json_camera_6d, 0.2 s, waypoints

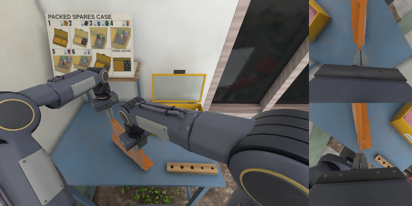R -71 181 535, -6 71 70, 74 -44 51, 2. L -222 69 660, 4 80 60, -74 43 -51, 2. Base. Head 0 41. Camera 697, 0 -75 -66
{"right": {"position": [-0.071, 0.181, 0.535], "rotation": [-0.665, -0.553, 0.502, 0.744, -0.435, 0.507], "gripper": 0.002}, "left": {"position": [-0.222, 0.069, 0.660], "rotation": [0.668, 0.424, -0.611, -0.743, 0.429, -0.515], "gripper": 0.002}, "base": [0.000, 0.000, 0.000], "head": [0.001, 0.722]}

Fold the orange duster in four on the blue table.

{"right": {"position": [-0.072, 0.166, 0.526], "rotation": [-0.676, -0.546, 0.494, 0.735, -0.452, 0.506], "gripper": 0.002}, "left": {"position": [-0.224, 0.054, 0.651], "rotation": [0.675, 0.423, -0.605, -0.736, 0.441, -0.513], "gripper": 0.003}, "base": [0.000, 0.000, 0.000], "head": [0.001, 0.722]}
